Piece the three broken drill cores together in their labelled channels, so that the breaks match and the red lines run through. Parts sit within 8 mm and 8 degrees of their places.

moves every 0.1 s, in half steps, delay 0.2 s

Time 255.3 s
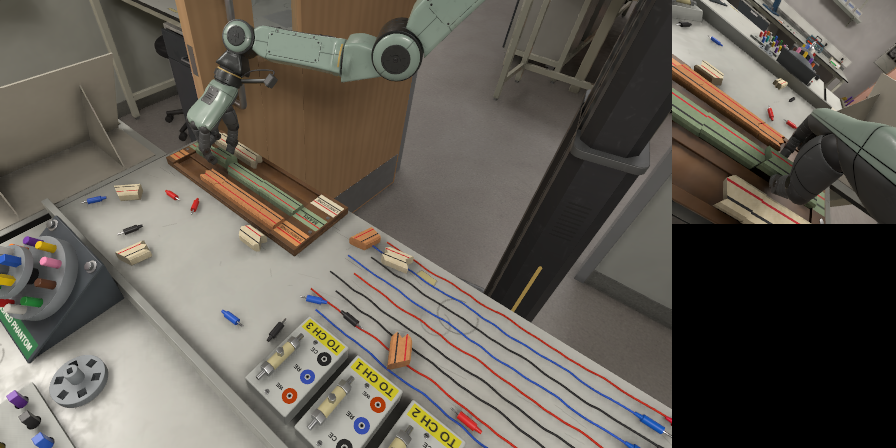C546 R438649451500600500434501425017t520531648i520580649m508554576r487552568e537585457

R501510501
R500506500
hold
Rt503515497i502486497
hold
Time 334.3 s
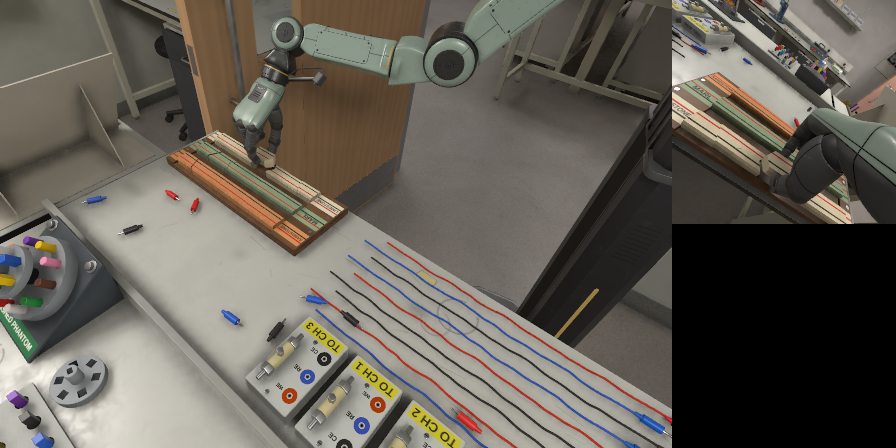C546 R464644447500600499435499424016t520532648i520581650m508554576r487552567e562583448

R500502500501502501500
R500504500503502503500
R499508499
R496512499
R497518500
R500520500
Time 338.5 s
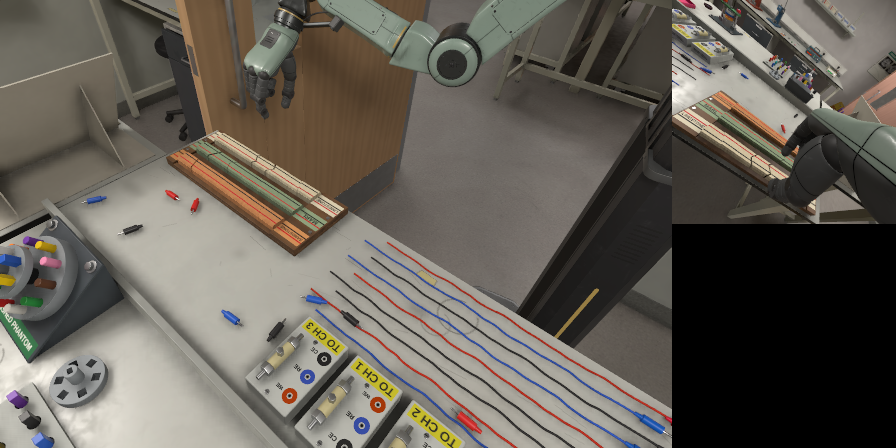C546 R472619457499600501434500425025t519525648i520587650m508552589r487549579e565584452

hold
hold
hold
hold
hold
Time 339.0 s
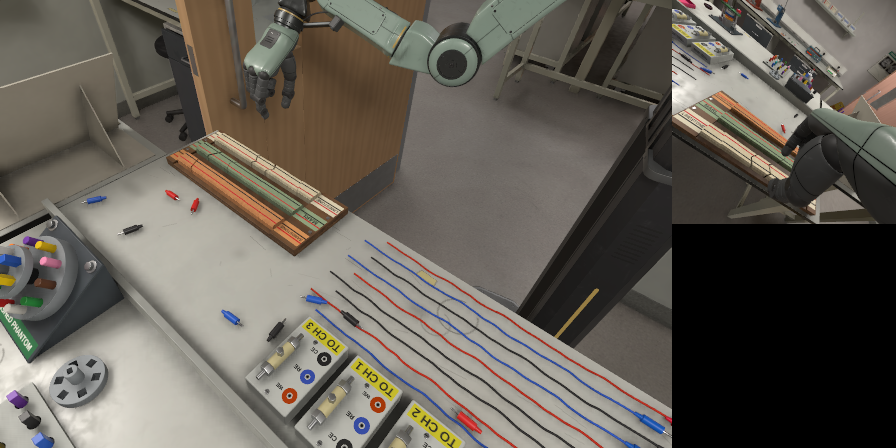C546 R472619457499600501434500425025t519525648i520587650m508552589r487549579e565584452

hold
hold
hold
hold
hold
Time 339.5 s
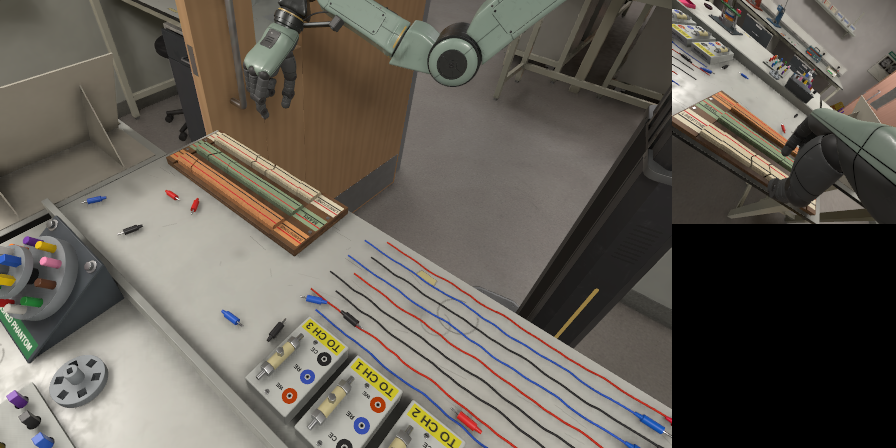C546 R472619457499600500434500425025t519525648i520587650m508552589r487549579e565584452

done
